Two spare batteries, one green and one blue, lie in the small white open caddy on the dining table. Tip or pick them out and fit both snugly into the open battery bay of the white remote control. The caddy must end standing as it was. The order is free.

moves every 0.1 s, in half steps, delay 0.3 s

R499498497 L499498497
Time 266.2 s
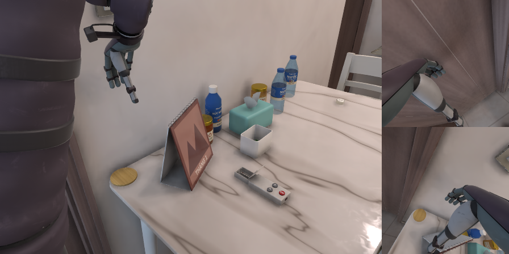C531 R452569414500600500442500582114t515476637i521609641m504609641r487610636l472611618e473487307 L354580356500600500558500418114t515524637i521391641m504391641r487390636l472389618e338490254

hold
Ri501500500r500488501l500497502
Ri502500500m501500500r501451491l498472508
Ri502500500m502500500r502429464l501433494
Rm502500500r504441438l505425460
Ri501500500r502472451l507455439
Rl504488456
Rr501499492l502502481
Rt500501500i500499500m500499500r500501494l501501494
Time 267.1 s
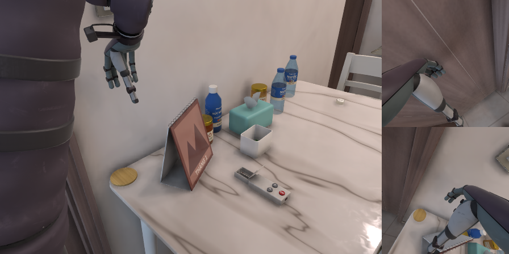C531 R452569414500600500442500582114t515475637i523609641m506609641r490533587l475532596e473487307 L354580356500600500558500418114t515524637i521391641m504391641r487390636l472389618e338490254

R513504501502506501500t500511502i500488500m500488500
R534516509502514501500t500513502
R565532524503528502500t500515502i500489500m500488500
R596550538505542503500i500489500m500488500
R624562550508554502500i500488500m500488500
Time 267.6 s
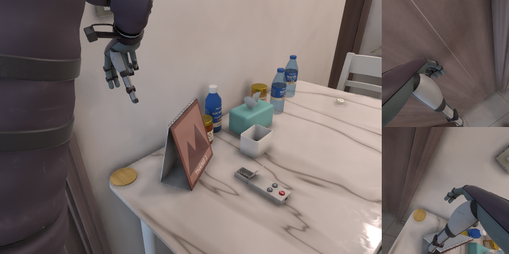C531 R453569415500600500443500582107t515480638i524602641m506602641r491532571l478531563e473487308 L354580356500600500558500418114t515524637i521391641m504391641r487390636l472389618e338490254

R643570557510562504500i500489500m500488500
R656570560511566502500t500504498i500488500m500488500
R659568562512570500500t500509499i500488500m500488500
R662566564512572500500t500511500i500488500m500488500
R662564564513572498500t500511500i500489500m500489500
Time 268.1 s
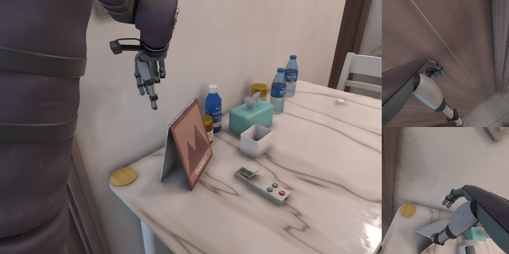C531 R473579423498600504470496595076t515493640i524584641m506584641r491532570l478531563e473489315 L354580356500600500558500418114t515524637i521391641m504391641r487390636l472389618e338490254

R656562563513568498500t500510500i500495500m500495500
R646560561511564497500t500509500i500496500m500496500
R639560560511562497500t500508500
R641564561510562495500t500498500i500498500
R643572562511562493500t500508499i499493498m500494498r500500498l500501498
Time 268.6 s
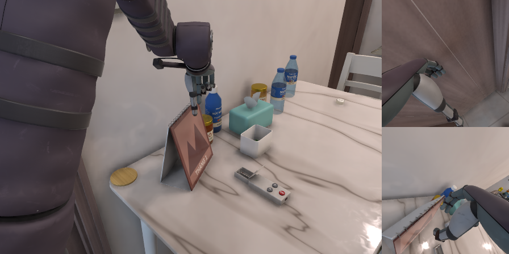C531 R503593435501600510515490598044t515509640i524568641m506568641r491532570l478531563e474495330 L354580356500600500558500418114t515524637i521391641m504391641r487390636l472389618e338490254

R638584561511560490500t500501500i500499500m500500499r500499500l500501500
R626592558510556492500t500511499i500496499m500496499r500500498l500501499
R608594550510548492500t500501500i501504501m500503501r500500501l500500501
R585588538507538493500
R554576523505526496500
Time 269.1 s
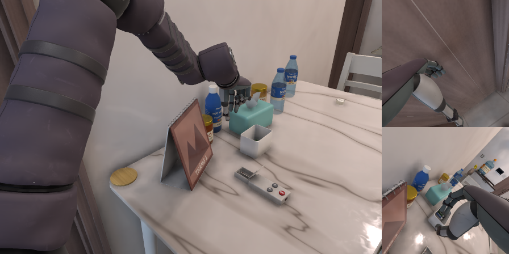C531 R530607447508599513552485584032t515517640i523564640m506564639r491532570l478532562e464512356 L354580356500600500558500418114t515524637i521391641m504391641r487390636l472389618e338490254

R528560512i500501500
R510538504
hold
hold
hold
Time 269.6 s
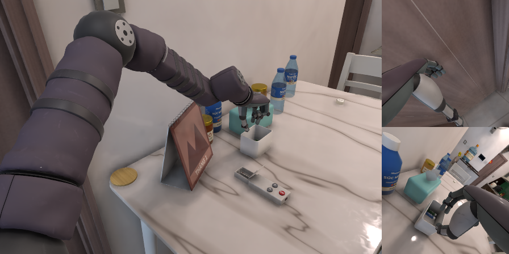C531 R543622453513598514568481571033t515518639i524566641m506566640r491532570l478532562e461530369 L354580356500600500558500418114t515524637i521391641m504391641r487390636l472389618e338490254

hold
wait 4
R499494497
R500494496
hold
hold
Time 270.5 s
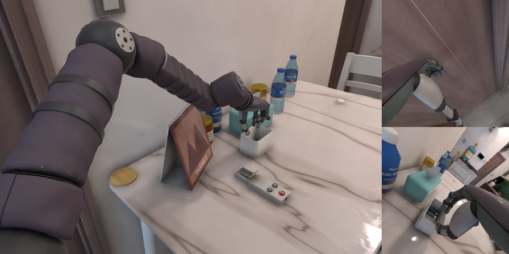C531 R544624453514598514568480571033t515518639i524566641m506566640r491532570l478532562e461531370 L354580356500600500558500418114t515524637i521391641m504391641r487390636l472389618e338490254

R499496497
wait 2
R493518496
R489544495501502498500
R486572496
R489586495
R492580498500502500500
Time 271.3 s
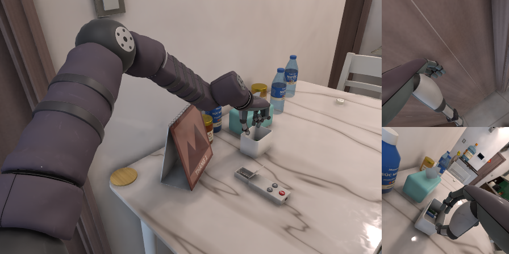C531 R543625453514598514568480571033t515518639i524566641m506566640r491532570l478532562e460532371 L354580356500600500558500418114t515524637i521391641m504391641r487390636l472389618e338490254

R498566496
R499540497
hold
hold
Rt500505500i500495500m500495500
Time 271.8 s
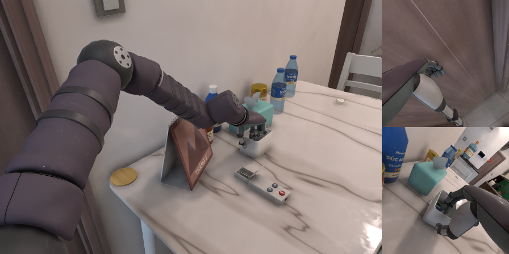C531 R542639453514598514569480570033t515518639i524566641m506566640r491532570l478532562e457543375 L354580356500600500558500418114t515524637i521391641m504391641r487390636l472389618e338490254

hold
Ri500495500m500495500
Rt500504500i500495500m500495500
Ri500495500m500495500
Rt500504500i500495500m500495500
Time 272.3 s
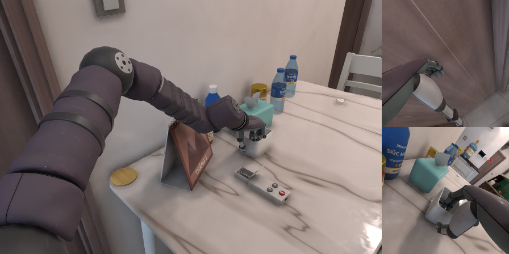C531 R542641453514598514569480570025t515522639i524562641m506562640r491532570l478532562e457544376 L354580356500600500558500418114t515524637i521391641m504391641r487390636l472389618e338490254

Rt500504500i500495500m500495500
Rt499504500i500495500m500495500
Rt499504500i500495500m500495500
Rt500504500i500494500m500495500
Rt500504500i500494500m500495500
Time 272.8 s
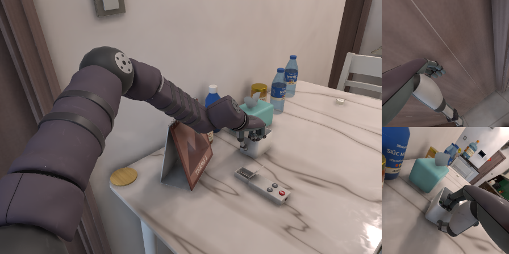C531 R542641453514598514569480570012t516527640i524554641m506554640r491532570l478532562e457544376 L354580356500600500558500418114t515524637i521391641m504391641r487390636l472389618e338490254

Rt500504500m500496500
Rt500501500
Rt501507498i498496498m500497498r500500499l500500499
Rt502516495i497492496m500493496r500500496l500500497
Rt502522492i496489495m499490494
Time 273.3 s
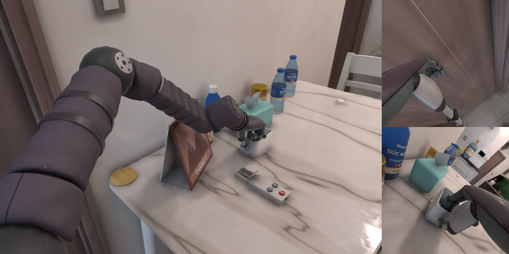C531 R542641453514598514569480570001t515532640i524547641m506548641r491532570l478532562e457544376 L354580356500600500558500418114t515524637i521391641m504391641r487390636l472389618e338490254

Ri497490495r500500496l500500497
Ri497489495m499489494r500501496l500500497
hold
R499492497r500501497l500501497
R499472497r500501497l500501497
R498446496500502500500
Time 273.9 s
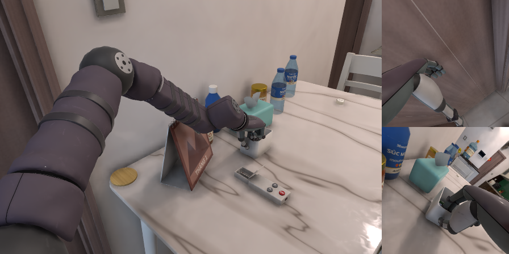C531 R542641453514598514569480570000t515534639i523547641m505547640r491533564l478532558e457544376 L354580356500600500558500418114t515524637i521391641m504391641r487390636l472389618e338490254

R494406491495508504500r500501497l500501497
R487378483491518511500
R478366470482530522500i497488494r500501498l499501498e515396448
R471374456477542530500e525404445
R465394446473550537500r500502499l499502499
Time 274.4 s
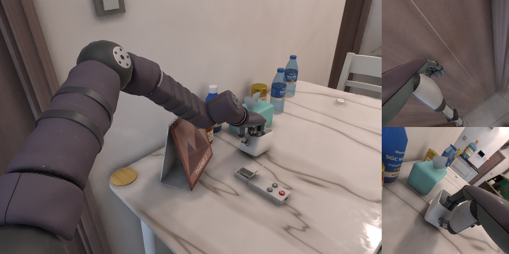C531 R541633452514598513571481568000t515535639i523547641m506547641r491535560l478534553e457536373 L354580356500600500558500418114t515524637i521391641m504391641r487390636l472389618e338490254

R463414442475554541500
R463440438476556544500
R461462437478556547500
R460482435481556550500
R461492434486556550500
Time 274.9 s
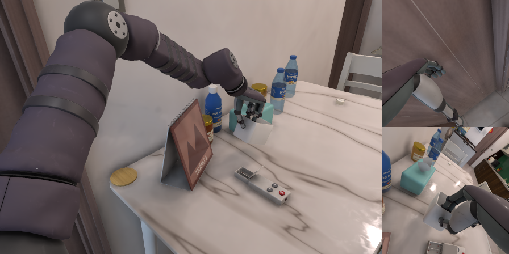C531 R535613443494600498588506547000t515535639i524547641m506548641r491537558l477536551e461521364 L354580356500600500558500418114t515524637i521391641m504391641r487390636l472389618e338490254

R461498434489556552500m500487492
R462500432494556552500
R462500432498556553500
R461502429501556552500
R459504428504556551500
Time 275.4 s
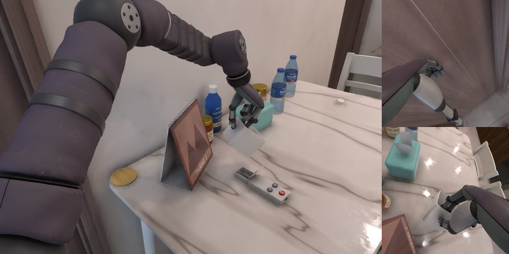C531 R526610432462592496592538511000t515535639i524547641m508547641r491537558l477536551e468518360 L354580356500600500558500418114t515524637i521391641m504391641r487390636l472389618e338490254

R459506426508556552500
R459512426512556550500
R459520426515556549500
R457530424518556546500
R455542423523554547500
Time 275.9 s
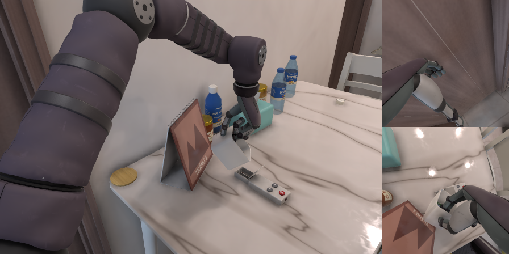C531 R517610420436575517572567482000t516535639i524547641m509547641r491537558l477536551e475512352 L354580356500600500558500418114t515524637i521391641m504391641r487390636l472389618e338490254

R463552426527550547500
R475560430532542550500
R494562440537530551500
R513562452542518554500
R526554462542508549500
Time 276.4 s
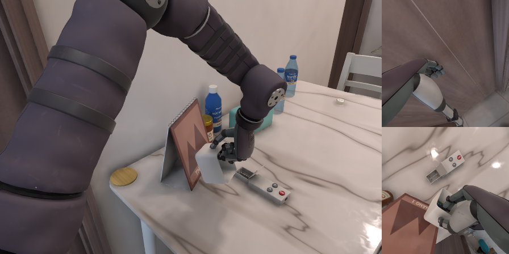C531 R509616408428548550539588473000t516535639i524547641m509547641r491537558l477536551e482508344 L354580356500600500558500418114t515524637i521391641m504391641r487390636l472389618e338490254

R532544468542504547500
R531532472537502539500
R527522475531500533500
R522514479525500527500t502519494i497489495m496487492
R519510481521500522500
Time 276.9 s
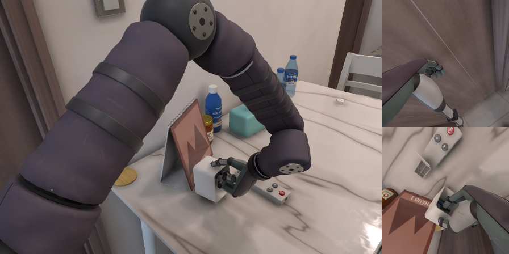C531 R511625401424509565506600494000t516534639i524547641m509547640r491537558l477536551e499523347 L354580356500600500558500418114t515524637i521391641m504391641r487390636l472389618e338490254

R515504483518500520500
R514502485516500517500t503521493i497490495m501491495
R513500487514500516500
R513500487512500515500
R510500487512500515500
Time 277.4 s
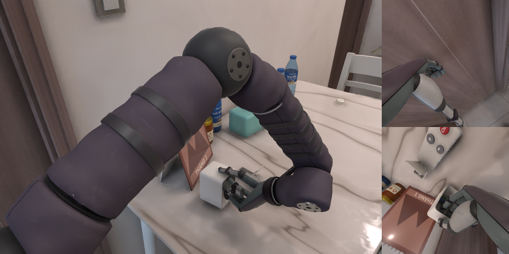C531 R515626398425486565489599509000t515533640i524546641m503545639r491537558l477536551e508534346 L354580356500600500558500418114t515524637i521391641m504391641r487390636l472389618e338490254

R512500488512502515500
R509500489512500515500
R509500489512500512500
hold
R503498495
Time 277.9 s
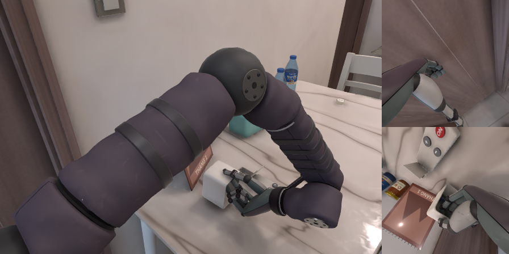C531 R517626396427474563480596517000t515533640i525545640m505546640r491537558l477536551e513541344 L354580356500600500558500418114t515524637i521391641m504391641r487390636l472389618e338490254

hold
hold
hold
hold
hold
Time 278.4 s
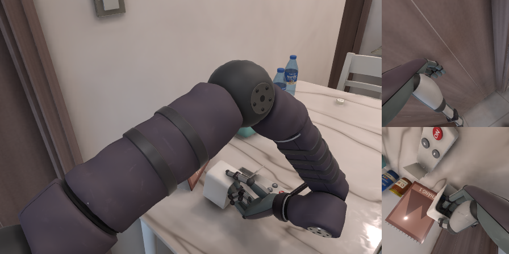C531 R518626395428468562476595521000t515533640i525545640m505546640r491537558l477536551e514543344 L354580356500600500558500418114t515524637i521391641m504391641r487390636l472389618e338490254

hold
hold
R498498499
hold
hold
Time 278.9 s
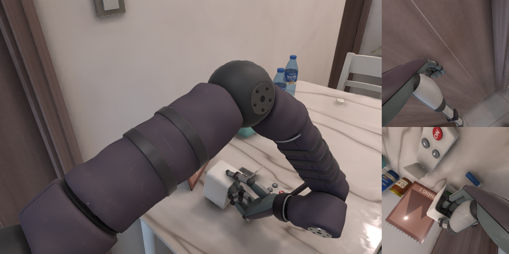C531 R518626395428468562476595521000t515533640i525545640m505546640r491537558l477536551e514543344 L354580356500600500558500418114t515524637i521391641m504391641r487390636l472389618e338490254

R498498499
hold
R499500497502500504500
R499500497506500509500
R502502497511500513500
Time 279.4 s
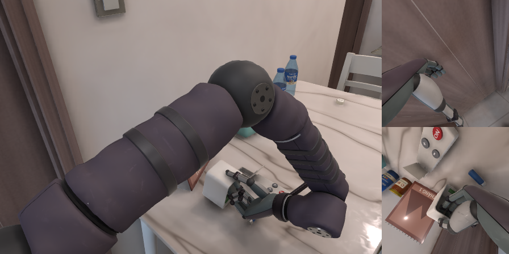C531 R518626395428468562476595521000t515533640i525545640m505546640r491537558l477536551e514543344 L354580356500600500558500418114t515524637i521391641m504391641r487390636l472389618e338490254

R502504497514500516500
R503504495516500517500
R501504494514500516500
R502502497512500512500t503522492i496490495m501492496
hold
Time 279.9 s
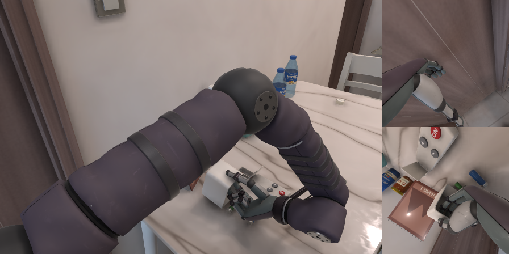C531 R518626394430461560470592525000t515533640i525545640m505546640r491537558l477536551e517548343 L354580356500600500558500418114t515524637i521391641m504391641r487390636l472389618e338490254

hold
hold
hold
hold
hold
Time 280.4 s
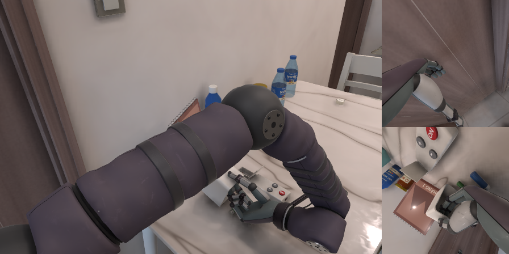C531 R519627394433453557464588531000t515533640i525545640m507546640r491537558l477536551e519552342 L354580356500600500558500418114t515524637i521391641m504391641r487390636l472389618e338490254

hold
R493490503493500493500
R485482509484500483500
R474470519474500470500
R465460526466500460500
R459452533459500452500
R455444536454500446500
R457432539453496443500
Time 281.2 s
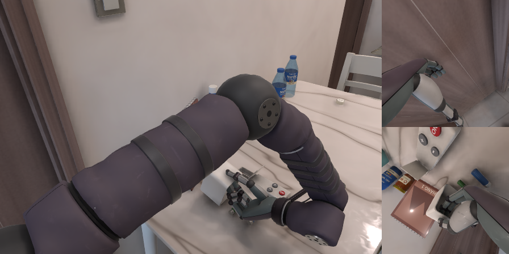C531 R517625396429464561472593523000t515533640i525545640m507546640r491537558l477536551e513542344 L354580356500600500558500418114t515524637i521391641m504391641r487390636l472389618e338490254

R464416544454492441500
R481390550458482442500m499490495
R498362557460474443500
R516342562465466446500
R530334565470460449500
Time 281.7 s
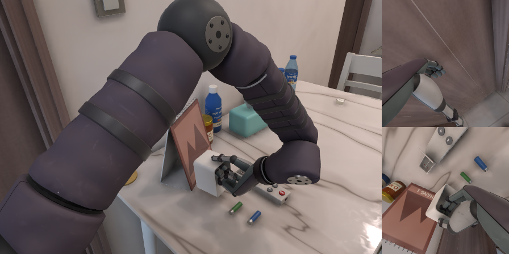C531 R508616404423509563506600494000t515533639i525545640m507546640r491537558l477536551e492514343 L354580356500600500558500418114t515524637i521391641m504391641r487390636l472389618e338490254

R539350566475454449500
R544374567477450449500
R541410567479450447500
R541440567484448446500
R537466565487448445500
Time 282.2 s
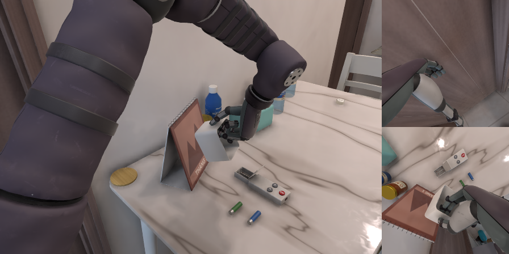C531 R512591414421547538543588480000t515534639i525545640m507547641r491537558l477536551e481505341 L354580356500600500558500418114t515524637i521391641m504391641r487390636l472389618e338490254

R537480565491448445500
R536486564494448445500t503521492m498489493
R534490563498448445500
R532490562503448445500
R533494560507448446500
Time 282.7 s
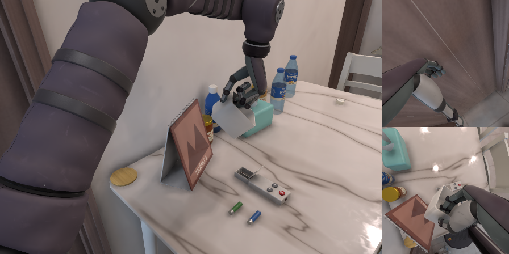C531 R521583425435576507575565492000t515534639i525545640m507547641r491537558l477536551e477513352 L354580356500600500558500418114t515524637i521391641m504391641r487390636l472389618e338490254

R532502559511448444500
R531516557515448446500
R532542555519448446500
R533572553522450448500
R532610548525452452500
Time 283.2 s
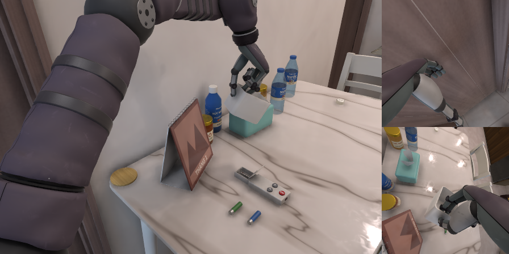C531 R529584436467594492591534522000t515534639i525546641m507547640r491537558l477536551e471515357 L354580356500600500558500418114t515524637i521391641m504391641r487390636l472389618e338490254

R529640544524454456500
R525662536525458464500
R523672531524462468500
R520670524523468474500
R517662518520474479500
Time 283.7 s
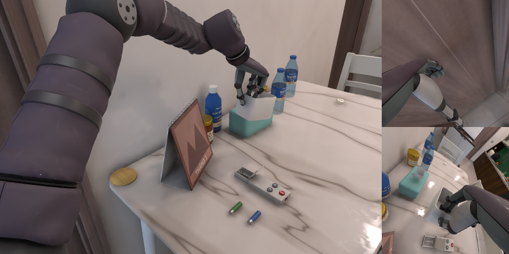C531 R537601447500600499585501553000t515534639i525546641m507547641r491537558l477536551e463518361 L354580356500600500558500418114t515524637i521391641m504391641r487390636l472389618e338490254

R511640509514484485500
R507616500
R505586496
R503560495
R502536497
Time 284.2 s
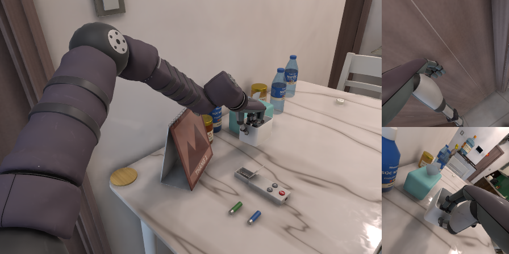C531 R541631453514598512572482567000t515534639i525546641m507547641r491537558l477536551e455539374 L354580356500600500558500418114t515524637i521391641m504391641r487390636l472389618e338490254

hold
Rt504521493
R500512496
hold
hold
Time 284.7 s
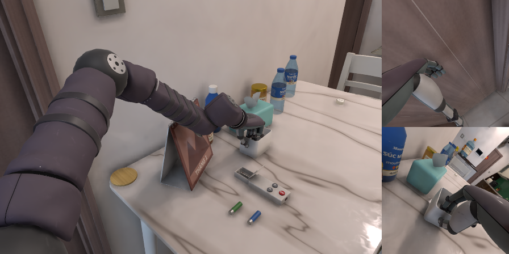C531 R541640453515598514572480567000t515534639i525546640m507547640r491537558l477536551e454545376 L353580356500600500558500418114t515524637i521391641m504391641r487390636l472389618e338490254

R501498498500500500500
hold
hold
hold
R499496497
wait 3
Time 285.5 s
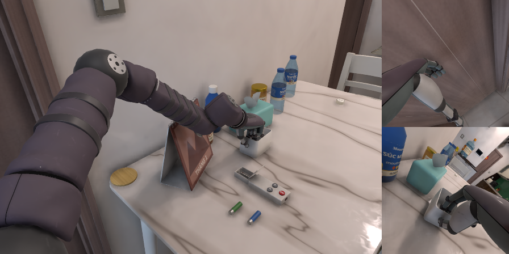C531 R542639453515598514572480567000t515534639i525545641m507547640r491537558l477536551e454545376 L354580356500600500558500418114t515524637i521391641m504391641r487390636l472389618e338490254

hold
Rt502511497i498495498m499494497
Rt499500500i500499500m500499500
Rt500498500i500502500m500502500
Rt500496500i500504500m500504500
Rt500490500i500513499m500512499r500498503l500499503
Rt500486500i500516499m500515499r500498506l500498505
Rt500493500i499512500m500511500r500498506l500498505
Ri499505500m500504500r500499507l500499506
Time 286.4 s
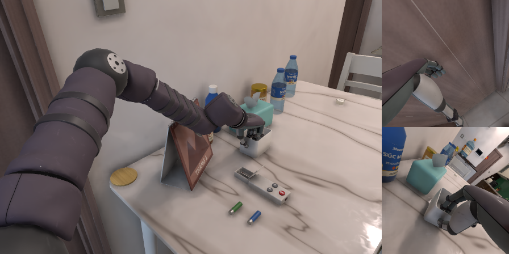C531 R542639453515598514572480567009t515528639i525551641m506552641r491536558l477536552e454545376 L354580356500600500558500418114t515524637i521391641m504391641r487390636l472389618e338490254

Rr500498506l501499505
Rr500498505l501498504
R499490497l501498503
R500478496
R500456496l500500501
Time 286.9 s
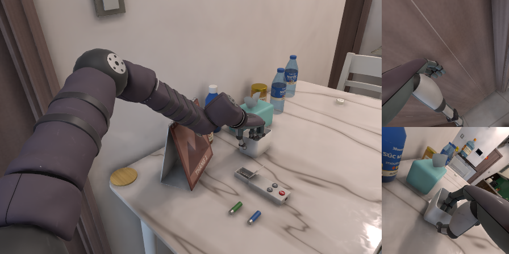C531 R542639453515598514572480567027t515521639i524563640m507563640r491533569l478533561e454545376 L354580356500600500558500418114t515524637i521391641m504391641r487390636l472389618e338490254

R499434494
R498424496
R498428499
R499446497
hold
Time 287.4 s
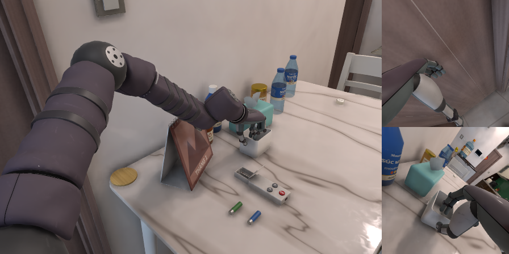C531 R542632453515598514572480567027t515521639i524563640m507563640r491532570l478532563e454538374 L354580356500600500558500418114t515524637i521391641m504391641r487390636l472389618e338490254

hold
R499492497
hold
hold
hold
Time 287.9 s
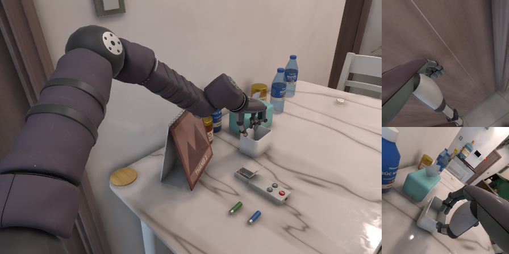C531 R542625453515598514572480567027t515521639i524563640m507563640r491532570l478532563e455533372 L354580356500600500558500418114t515524637i521391641m504391641r487390636l472389618e338490254

hold
Rt500499501i500502501m500499500
Rt500489502i499513503m499491495
Rt500473502i496530503m498480474
Rt500464499i496539500m499473455
Rt500467496i493532497m502484452
Rt500479495i494517497m502496472
Rt500491497m500498489
Rm500500494
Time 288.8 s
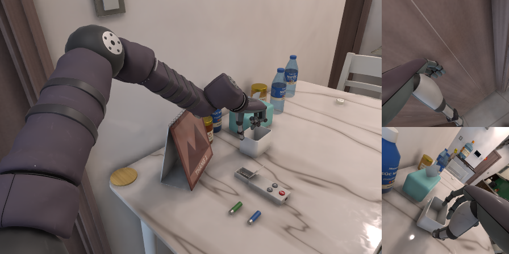C531 R542625453515598514572480567063t515490641i520599643m506537603r491532570l478532563e455533372 L354580356500600500558500418114t515524637i521391641m504391641r487390636l472389618e338490254

hold
hold
Rm500500499
hold
R499492497t500511503i500493500
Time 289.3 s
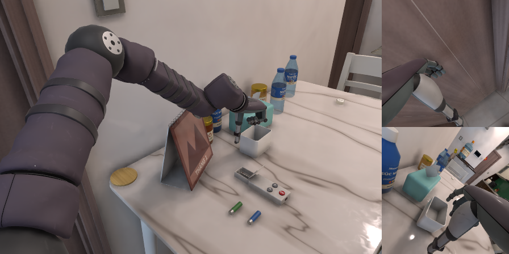C531 R542625453515598514572480567082t515476637i515609641m506535580r491532570l478532563e455533372 L354580356500600500558500418114t515524637i521391641m504391641r487390636l472389618e338490254

R500474493499502502500t500518502i500488500
R498456485499508502500t500516502i500488500
R495448459496524502500t500511500i500488500
R491450434494542501500t500510500i500488500
R489458411492556502500t500511500i500488500
R487466398491564504500t500511500i500488500
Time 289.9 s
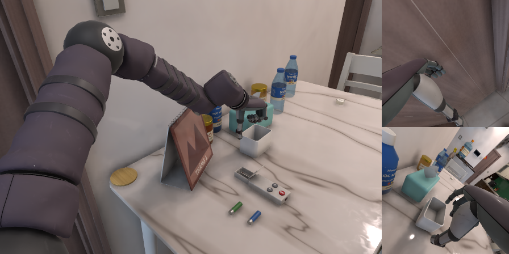C531 R541621451515598512574481564056t515494640i515595641m506535580r491532570l478532563e454530370 L354580356500600500558500418114t515524637i521391641m504391641r487390636l472389618e338490254

R487474391490568505500t500511500i500488500
R487482387490570505500i500488500
R487490387489572507500t500505500i500488500e459498494
R488496385489572507500t500503500i500488500e473498495
R488496385490572508500t500504500i500495500
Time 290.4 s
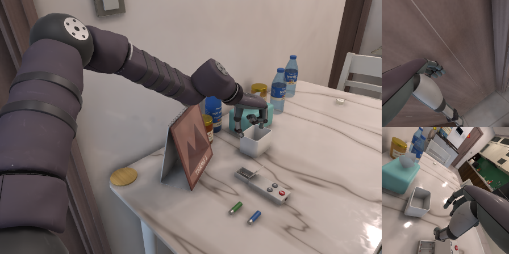C531 R539615433515599501594486532030t515510640i515575641m506535580r491532570l478532563e441527369 L354580356500600500558500418114t515524637i521391641m504391641r487390636l472389618e338490254

R489498383490572508500t500506500i500495500
R489498383492572509500t500507500
R489502383494572510500t500500499i500496499
R489516383495572511500t501508498i501489496m500500498r500500498l500500498
R490534382495570511500t500503499i500496499m501500500r501500500l500500499
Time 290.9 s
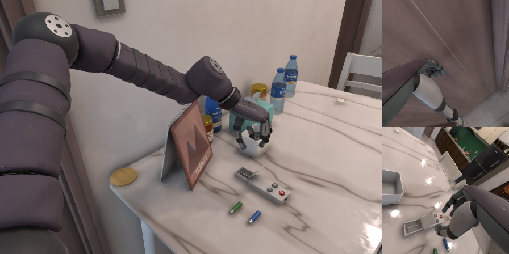C531 R537615411508599491599491487016t515518640i515563641m506535580r491532570l478532563e437526368 L354580356500600500558500418114t515524637i521391641m504391641r487390636l472389618e338490254

R491562384495568511500t501511499i501492498m500500498r500500498l500500498
R490582393497564512500t499497501i499505502m500500502r500500502l500500501
R491592408498554511500t499498501i499506502
R493588428499542509500t499496501m500500502
R496574453500528504500
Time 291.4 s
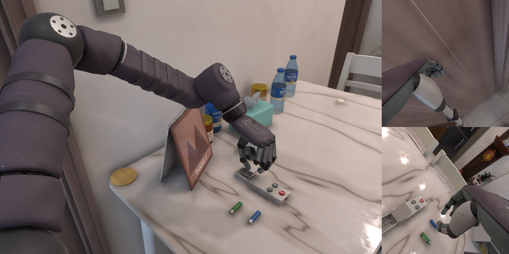C531 R534622390495599488584497445004t516526639i516555639m507535578r491532568l478532561e440528369 L354580356500600500558500418114t515524637i521391641m504391641r487390636l472389618e338490254

R498556473
R498536487
hold
hold
hold
